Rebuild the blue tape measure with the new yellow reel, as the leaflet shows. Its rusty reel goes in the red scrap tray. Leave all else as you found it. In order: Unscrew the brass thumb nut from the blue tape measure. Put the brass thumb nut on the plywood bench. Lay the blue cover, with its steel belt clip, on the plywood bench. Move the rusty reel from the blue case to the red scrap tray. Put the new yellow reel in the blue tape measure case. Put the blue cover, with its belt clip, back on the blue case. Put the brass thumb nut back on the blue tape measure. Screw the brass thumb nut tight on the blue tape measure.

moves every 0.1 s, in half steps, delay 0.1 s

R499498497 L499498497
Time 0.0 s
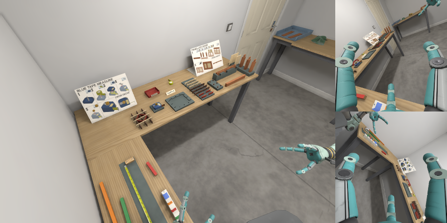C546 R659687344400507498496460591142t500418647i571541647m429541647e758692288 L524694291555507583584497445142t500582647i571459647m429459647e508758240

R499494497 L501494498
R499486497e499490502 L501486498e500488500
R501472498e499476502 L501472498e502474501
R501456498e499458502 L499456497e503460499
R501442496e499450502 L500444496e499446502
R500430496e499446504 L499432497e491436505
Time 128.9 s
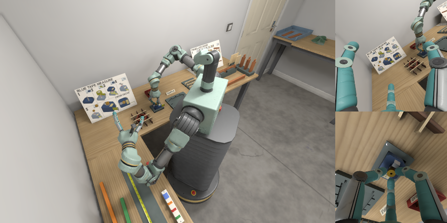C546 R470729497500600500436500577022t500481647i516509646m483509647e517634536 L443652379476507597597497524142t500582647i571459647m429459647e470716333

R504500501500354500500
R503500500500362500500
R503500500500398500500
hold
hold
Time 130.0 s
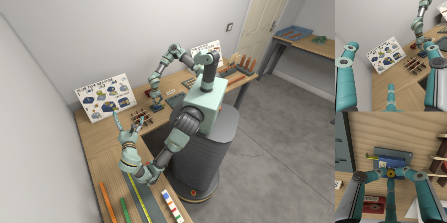C546 R470730497500600500402500482019t500483647i515509646m485508647e515630533 L443652379476507597597497524142t500582647i571459647m429459647e470716333

R503502500500506500500t500505498i494496497m507496497
R503502500500546500500t500506497i494496497m507496496
R503502500500590500500i493496497
R504502501499626502500i495498498
R504502501499644502500
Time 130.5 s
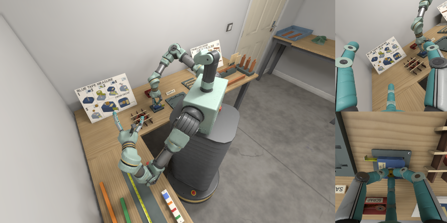C546 R470730497500600500400500501012t500485646i512506645m488507646e515631534 L443652379476507597597497524142t500582647i571459647m429459647e470716333

R504504501500650500500
R504504501498652499500i495498498m505496498
R504504501498652499500t500504499i494497497m506495497
R504504501500652500500t500504498i493497496m507495496e504526508
R504504501500652500500i492496496m508494496
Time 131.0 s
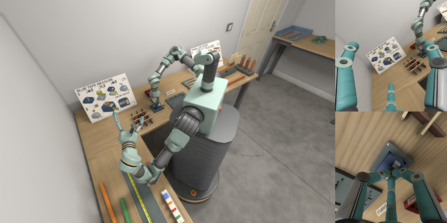C546 R470730497500600500456500590007t500489644i510505645m489507645e517636536 L443652379476507597597497524142t500582647i571459647m429459647e470716333

R504506501500652500500t500505498i491496495m509494495
R504506501500652500500i490495494m510493494
R504504501500652500500t500506497i489494494m511493493
R503506500500652500500t500507497i488494493m512492493
R503506500500654500500t500508496i487493492m513491492
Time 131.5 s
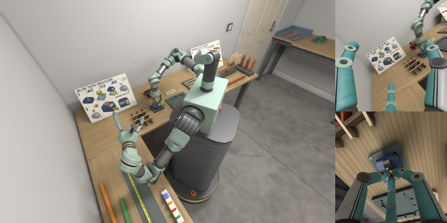C546 R470730497500600500556500583007t500490644i510505645m489507645e519641538 L443652379476507597597497524142t500582647i571459647m429459647e470716333

R503506500500654500500
R503506500500652500500t500507496m513492492
R503506500500652500500i488494493m512492493e506534505
R503506500500652500500t500506497
R503506500500652500500
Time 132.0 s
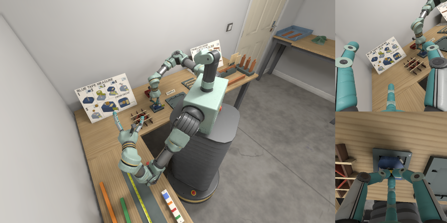C546 R470730497500600500600500493007t500490644i511505645m489507645e521648540 L443652379476507597597497524142t500582647i571459647m429459647e470716333

R503506500500652500500
R502506501500652500500
R502506501500652500500
R502506501500654500500
R502506501500654500500
